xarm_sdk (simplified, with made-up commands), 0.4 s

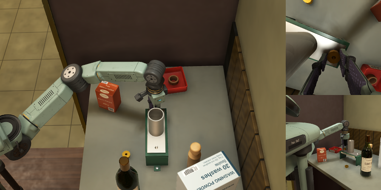R 794 -192 129, 0 0 -100, 20 98 0, 32. Base. Camera 300 -946 1442, 30 52 -80, 84 -55 -4
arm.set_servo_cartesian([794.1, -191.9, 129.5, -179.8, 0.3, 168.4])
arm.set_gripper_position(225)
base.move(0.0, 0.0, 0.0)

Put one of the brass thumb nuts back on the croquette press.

arm.set_servo_cartesian([793.3, -191.2, 126.4, -180.1, -0.1, 140.8])
arm.set_gripper_position(331)
base.move(0.1, 0.2, 0.0)
